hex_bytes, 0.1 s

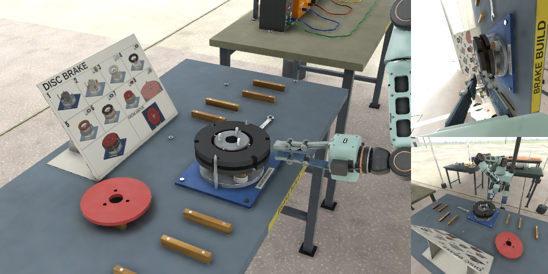R 178 636 932, -88 15 45, 17 99 -1, 19. Base. Camera 758, -1 53 84, 100 3 0

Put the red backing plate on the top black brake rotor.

7B77F880478E77B76EDD3800800800
